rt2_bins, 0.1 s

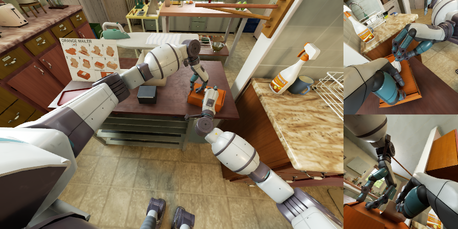R 738 -42 133, 90 -6 -44, 43 -7 90, 0, tips 22 46 152, 30 61 154, 6 63 154. L 777 54 94, -10 19 -98, -8 98 20, 12, tips 21 -42 153, 30 -76 155, 6 -73 154. Base. Head 18 55. Camera 176 22 625, 55 18 -82, 31 -95 0

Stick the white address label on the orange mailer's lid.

0 129 128 130 128 128 128 255 128 128 128 128 128 128 128 128 128 128 128 128 128 128 128 216 128 128 128 128 128 128 128 128 128 128 128 128 128 128
